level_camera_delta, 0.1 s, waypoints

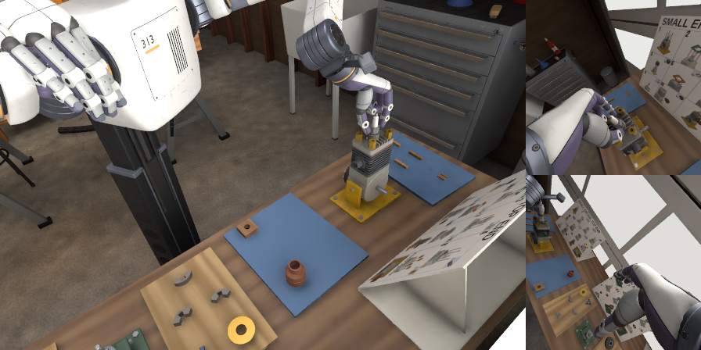R -240 173 363, 0 100 0, 91 0 -41, 96, tips 15 -12 123, 21 106 124, 4 106 125, -13 107 122, -28 104 102. L 199 437 624, 10 98 -18, -88 0 -48, 14, tips 15 -26 124, 15 -67 125, 6 -43 74, -10 -40 65, -21 -39 59. Base. Camera 668, -7 67 74, 99 10 0

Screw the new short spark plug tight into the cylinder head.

R500501500 L500502499500501500490t500491500i500503500m500500500r500500500l500500500 B500500500
